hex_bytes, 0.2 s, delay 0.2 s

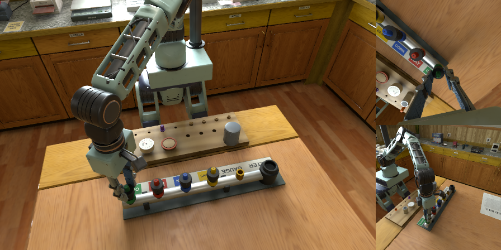R -171 585 352, 0 100 0, -34 0 -94, 33. Base. Camera 694, -1 71 70, 100 2 0

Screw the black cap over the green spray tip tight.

7FB7FF8017F37F3D7ED30800800800
